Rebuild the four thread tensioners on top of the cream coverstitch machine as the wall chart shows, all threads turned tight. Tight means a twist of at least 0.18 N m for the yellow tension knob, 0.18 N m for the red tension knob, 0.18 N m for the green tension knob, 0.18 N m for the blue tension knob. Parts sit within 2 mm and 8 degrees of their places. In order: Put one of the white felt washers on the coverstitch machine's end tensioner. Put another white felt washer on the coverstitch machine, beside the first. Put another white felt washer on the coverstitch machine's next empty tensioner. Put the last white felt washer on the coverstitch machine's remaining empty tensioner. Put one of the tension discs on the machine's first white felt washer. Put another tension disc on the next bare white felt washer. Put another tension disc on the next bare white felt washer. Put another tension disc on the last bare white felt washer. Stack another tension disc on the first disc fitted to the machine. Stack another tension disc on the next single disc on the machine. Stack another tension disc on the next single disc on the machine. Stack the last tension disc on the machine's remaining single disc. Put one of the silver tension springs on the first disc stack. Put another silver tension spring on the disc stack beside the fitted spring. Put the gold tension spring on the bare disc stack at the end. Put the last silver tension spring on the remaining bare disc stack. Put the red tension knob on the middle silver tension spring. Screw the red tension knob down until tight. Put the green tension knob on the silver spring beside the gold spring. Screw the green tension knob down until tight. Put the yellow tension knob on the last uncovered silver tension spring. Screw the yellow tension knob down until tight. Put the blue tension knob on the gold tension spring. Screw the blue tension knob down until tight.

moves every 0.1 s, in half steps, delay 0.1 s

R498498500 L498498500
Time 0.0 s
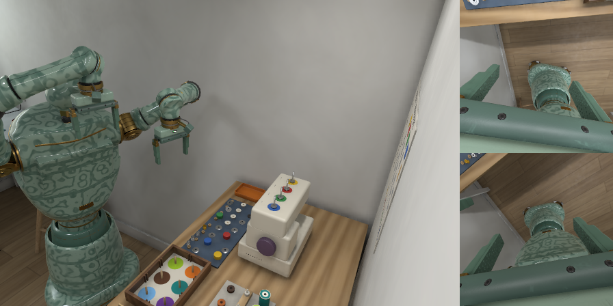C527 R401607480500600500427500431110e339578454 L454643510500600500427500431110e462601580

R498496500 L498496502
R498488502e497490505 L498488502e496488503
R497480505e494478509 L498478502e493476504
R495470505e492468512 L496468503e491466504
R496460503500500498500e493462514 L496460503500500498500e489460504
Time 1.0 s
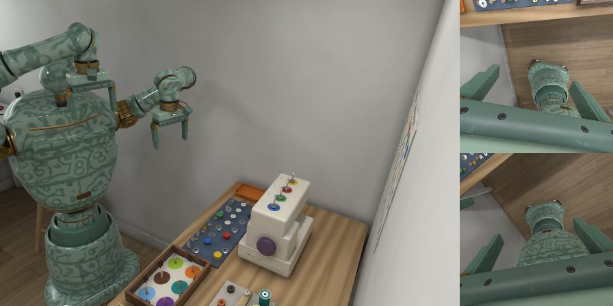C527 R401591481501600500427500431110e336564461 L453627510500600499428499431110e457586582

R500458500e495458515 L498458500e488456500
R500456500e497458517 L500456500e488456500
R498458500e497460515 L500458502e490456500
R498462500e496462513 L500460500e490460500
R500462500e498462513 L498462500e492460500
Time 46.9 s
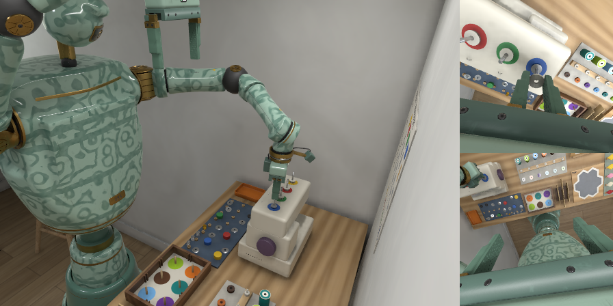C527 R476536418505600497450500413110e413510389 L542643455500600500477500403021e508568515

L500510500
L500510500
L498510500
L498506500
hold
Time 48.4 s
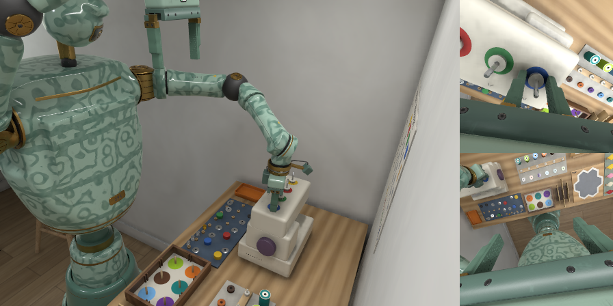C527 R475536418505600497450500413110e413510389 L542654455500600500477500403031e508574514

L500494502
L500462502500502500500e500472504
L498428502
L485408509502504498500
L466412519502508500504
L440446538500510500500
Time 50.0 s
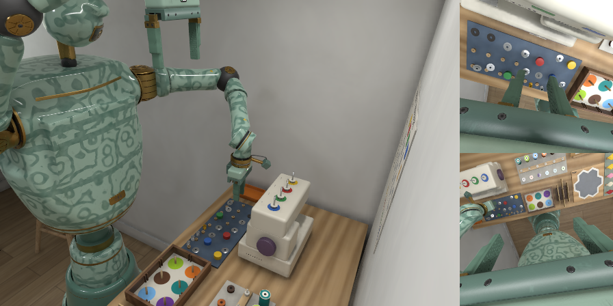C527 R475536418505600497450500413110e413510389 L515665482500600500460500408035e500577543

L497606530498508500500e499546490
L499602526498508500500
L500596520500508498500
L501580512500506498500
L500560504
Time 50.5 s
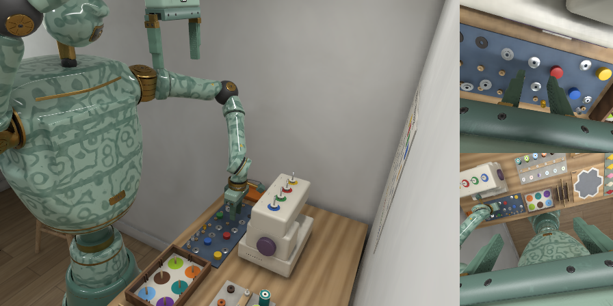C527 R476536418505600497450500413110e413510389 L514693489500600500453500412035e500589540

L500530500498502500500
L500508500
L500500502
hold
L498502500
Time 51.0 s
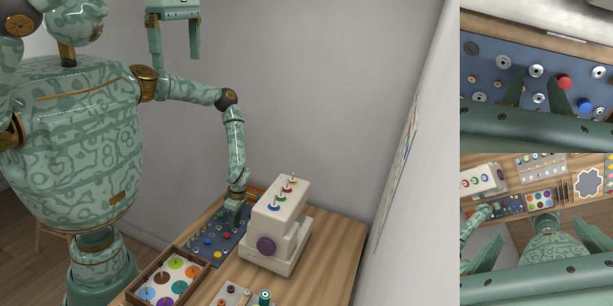C527 R475536418505600497450500413110e413510389 L514702490500600500452500413035e500594538

L500512500
L500524500
L500530500
L500530500
L500522500
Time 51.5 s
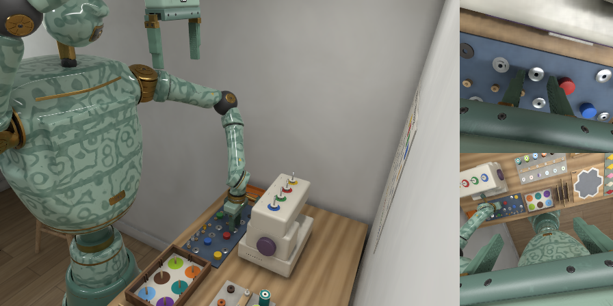C527 R476536418505600497450500413110e413510389 L514706490500600500452500413035e500597536

L498514500
hold
L500502500
hold
hold
L500500500
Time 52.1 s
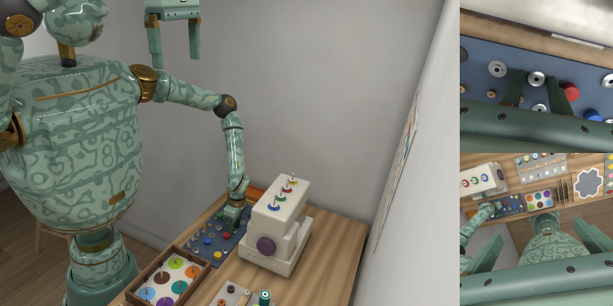C527 R475536418505600497450500413110e413510389 L514709490500600500452500413035e499599534

L500498500500500500486
hold
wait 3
L500498500500500500496
L500494500
L502466502
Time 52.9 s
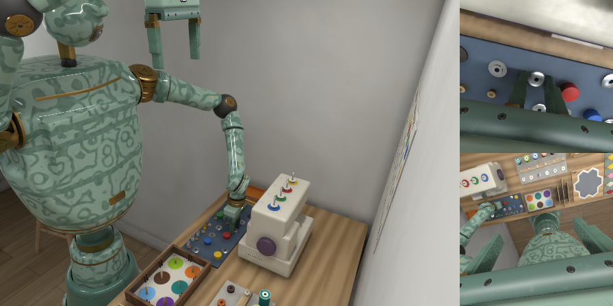C527 R476536418505600497450500413110e413510389 L514709490500600500452500413025e500599534

L505432507
L513406513e500440544
L518398520e495436546
L524394524
L528392525
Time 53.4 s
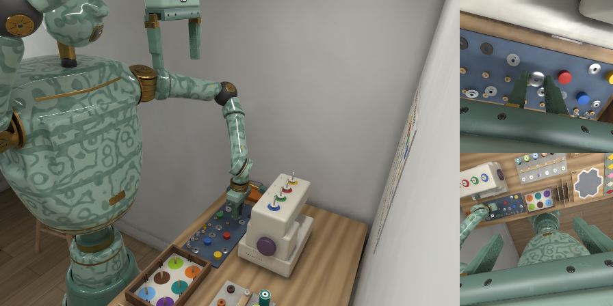C527 R475536418505600497450500413110e413510389 L517691493501600500452500412025e499588543

L530392525
L534394524
L538396522
L544398519
L553400515
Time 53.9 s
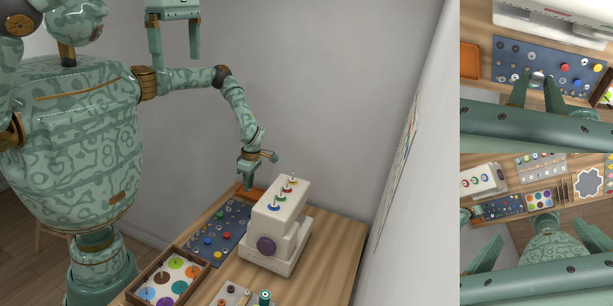C527 R475536418505600497450500413110e413510389 L525663499500600499452500412025e494576555

L561402510
L568410505
L577420498
L588440485e534472445
L597460472
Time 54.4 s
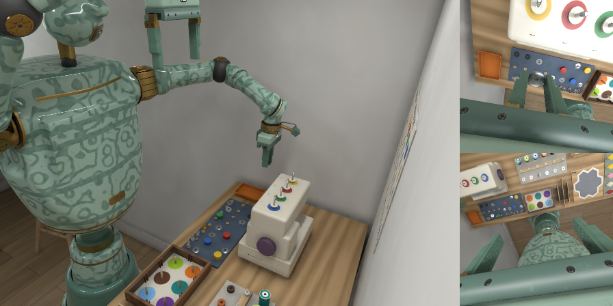C527 R475536418505600497450500413110e413510389 L542639501499600499452499412025e495569553

L592490465
L576518465500500496500
L546536479
L521538492
L504526498
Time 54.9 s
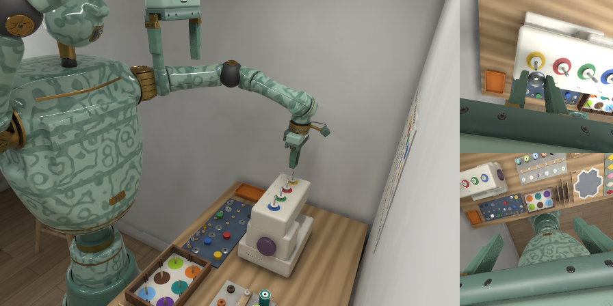C527 R476536417505600497450500413110e413510389 L563639494500600500452500412025e504570533

hold
hold
hold
L498500502
L498502504
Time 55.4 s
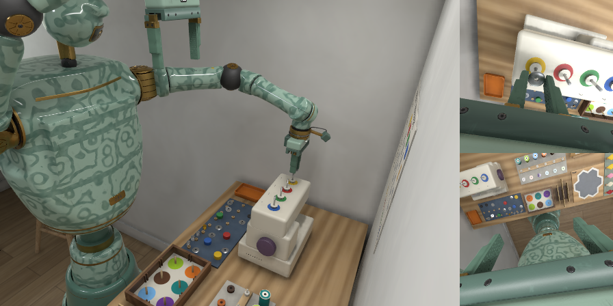C527 R476536417505600497450500413110e413510389 L563641493500600500452500412025e504571533

L498504504
L498504502
L498506500
L498508500
L498508500
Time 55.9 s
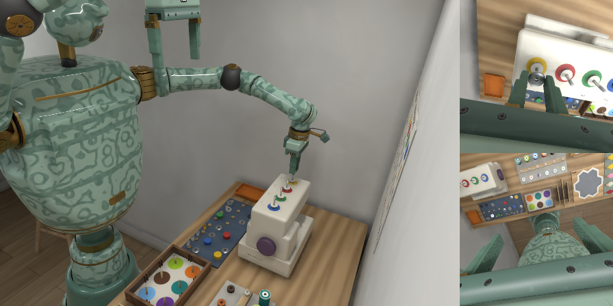C527 R476536418505600497450500413110e413510389 L563643494500600500452500412025e504571534

L500508500
hold
L498502500
hold
hold
L500518500
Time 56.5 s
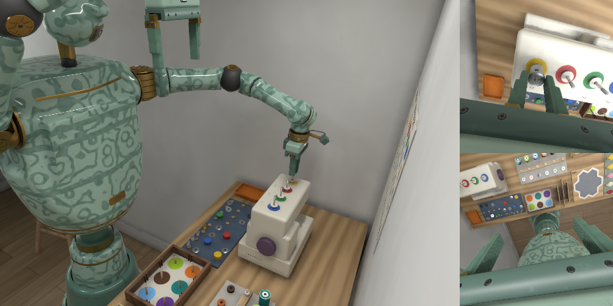C527 R476536418505600497450500413110e413510389 L563644494501600500452500412025e504572533

L500534500
L500536500
L500524500
L498512500
L498502500500500500510
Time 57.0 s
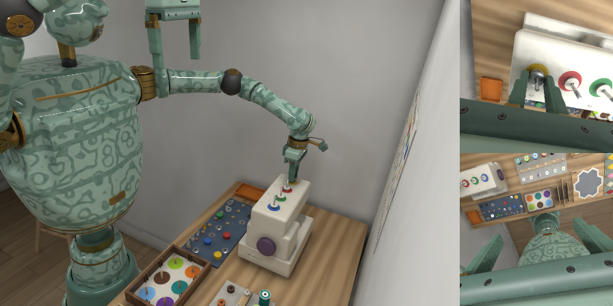C527 R476536418505600497450500413110e413510389 L563651494500600500452500412025e505575532

L498500500500500500509
hold
hold
L500492500
L500462500
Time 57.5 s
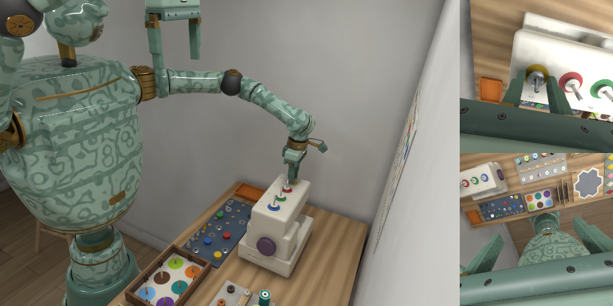C527 R476536418505600497450500413110e413510389 L563652494500600500452500412034e505576532

L496430502e497460512
L479416510e489454533
L458422520
L431458531
L410496535
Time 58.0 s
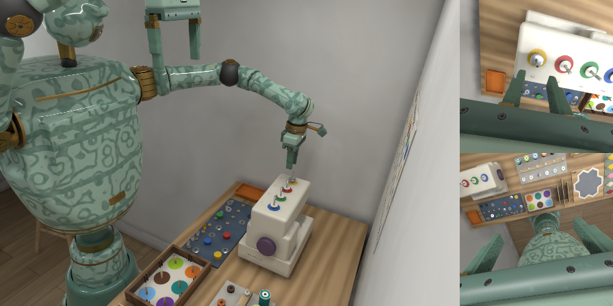C527 R475536417505600497450500413110e413510390 L557634496501600500452500412034e500567544

L403530528
L408550515
L413566503
L418576498
L424580494
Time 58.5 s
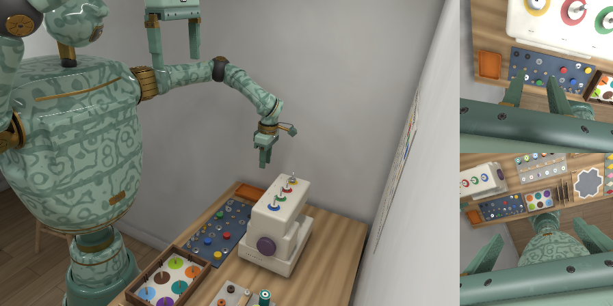C527 R475536418505600497450500413110e413510390 L535643501501600500452500412034e493570556

L429582491500500502500
L431584489e505520492
L433586487e509518487
L437586486
L439588486
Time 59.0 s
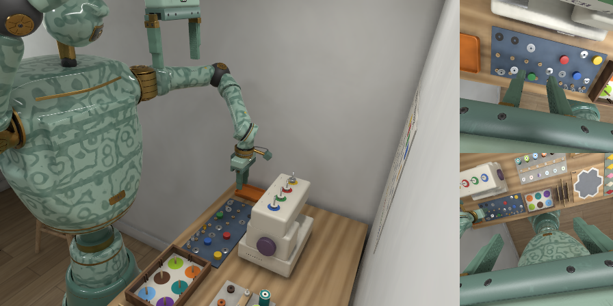C527 R476536418505600497450500413110e413510389 L517666498501600500452500412034e492576557

L441588484
L443588484
L451588485
L459584486
L475570491
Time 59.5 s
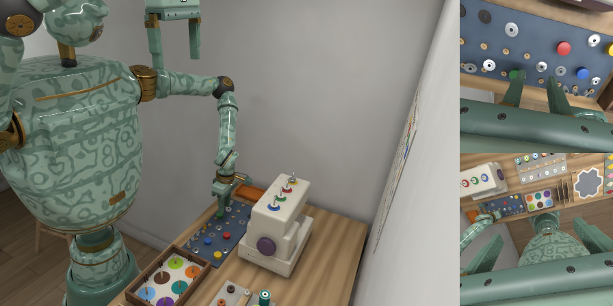C527 R475536418505600497450500413110e413510389 L501692494500600500452501412034e497590546

L488554497
L496528500
L498508500
hold
L500498500
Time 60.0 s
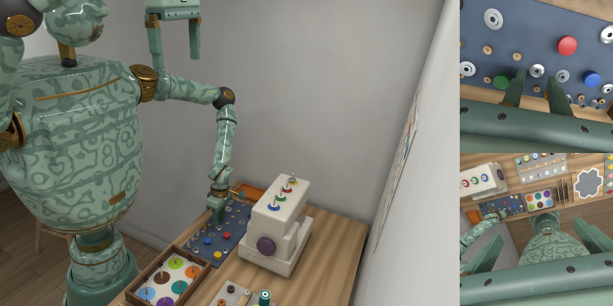C527 R476536418505600497450500413110e413510389 L498702493501600500452500413034e497595543

hold
hold
L502500500
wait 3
L498512500
L498526498
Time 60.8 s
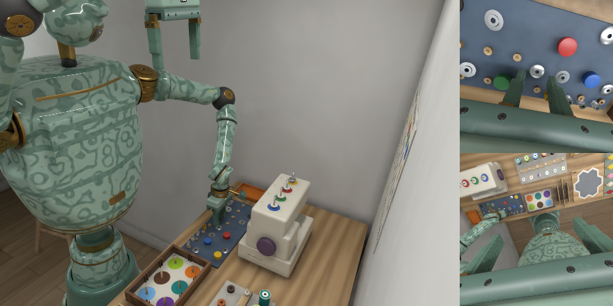C527 R476536418505600497450500413110e413510389 L499702493501600500452500413034e498595543

L498530498
L498528498e504512482
L500522500
L500514500
hold
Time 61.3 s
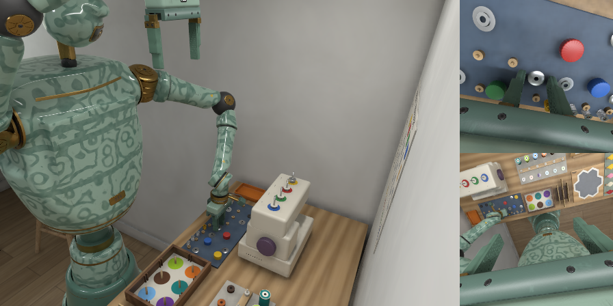C527 R476536418505600497450500413110e413510389 L499709493501600500451500413034e498598539

hold
L500502500
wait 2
L500500500
L500498500498500502487
hold
L500498500500498500500
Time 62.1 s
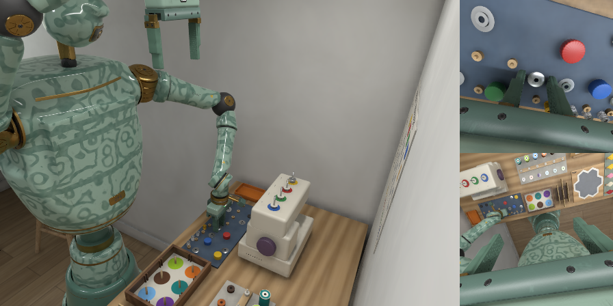C527 R476536418505600497450500413110e413510389 L499709493500600500452500413032e498599539

hold
hold
hold
L500494502
L502468502
L506440501
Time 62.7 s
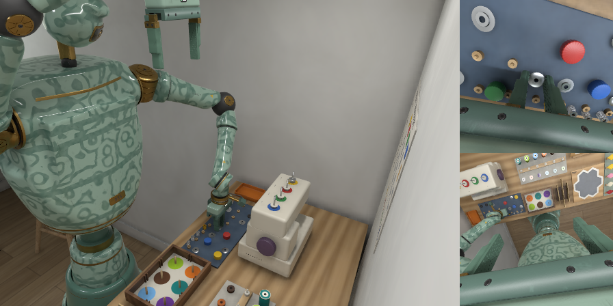C527 R476536418505600497450500413110e413510389 L499709493500600500452500412024e498598539

L520418500500502500500
L530406501
L538400500
L540402500
L544402500
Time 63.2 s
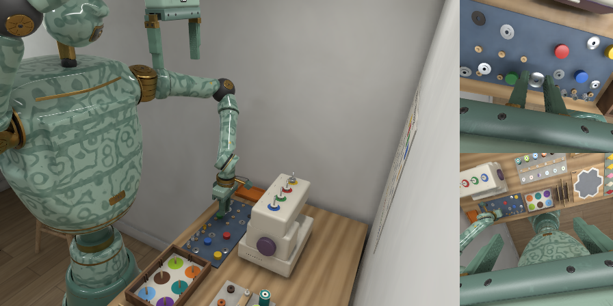C527 R476536418505600497450500413110e413510389 L506685493500600500452500412024e496584550

L544406498e494454518
L549404497
L551406497
L553408495
L557410496
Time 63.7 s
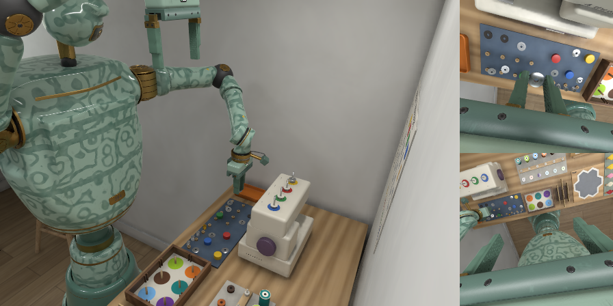C527 R476536418505600497450500413110e413510389 L517663493500600499452499412024e495575553

L559414492502500498500
L563418488
L570426485
L576434480
L585452470
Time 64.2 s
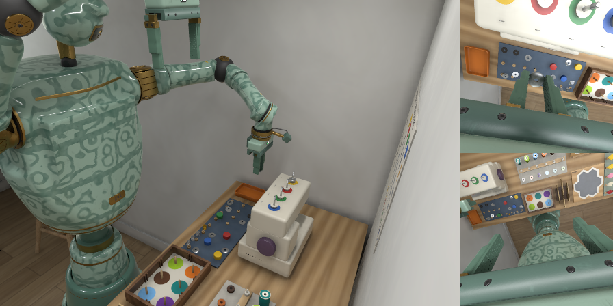C527 R475536418505600497450500413110e413510389 L533641490500600500452500412024e497568550

L588474463500500500500e534486425
L580502462e530498423
L564522468
L536536482
L515536493
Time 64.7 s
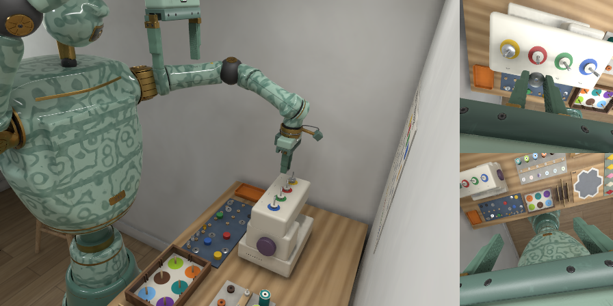C527 R476536417505600497450500413110e413510389 L554636482499600500452500412024e504566532

L504524500
hold
hold
hold
hold
